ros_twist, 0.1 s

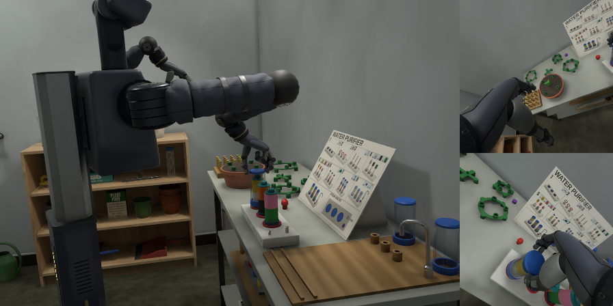R 496 -27 166, 0 0 -100, 96 -28 -1, 58, tips 15 10 124, 23 84 125, 6 82 125, -10 43 56, -22 42 50. L 403 380 426, 0 0 -100, -98 18 0, 96, tips 15 12 123, 21 -106 124, 4 -106 125, -13 -107 122, -28 -104 102. Base. Camera -262 -1140 502, 50 85 -20, 86 -51 -5

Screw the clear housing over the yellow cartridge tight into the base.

right_twist: {linear: {x: 0.000, y: 0.001, z: -0.006}, angular: {x: 0.02, y: -0.03, z: 1.92}}
right_gripper: {position: 0.059}
right_thumb: {thumb_x: 0.000, thumb_y: 0.000, thumb_z: 0.000}
right_index: {index_x: 0.000, index_y: 0.000, index_z: 0.000}
right_middle: {middle_x: 0.000, middle_y: 0.000, middle_z: 0.000}
right_ring: {ring_x: 0.005, ring_y: -0.010, ring_z: 0.034}
right_little: {little_x: -0.001, little_y: -0.011, little_z: 0.028}
left_twist: {linear: {x: 0.000, y: 0.000, z: 0.000}, angular: {x: 0.00, y: 0.00, z: 0.00}}
left_gripper: {position: 0.096}
left_thumb: {thumb_x: 0.000, thumb_y: 0.000, thumb_z: 0.000}
left_index: {index_x: 0.000, index_y: 0.000, index_z: 0.000}
left_middle: {middle_x: 0.000, middle_y: 0.000, middle_z: 0.000}
left_ring: {ring_x: 0.000, ring_y: 0.000, ring_z: 0.000}
left_little: {little_x: 0.000, little_y: 0.000, little_z: 0.000}
cmd_vel: {linear: {x: 0.000, y: 0.000}, angular: {z: 0.00}}
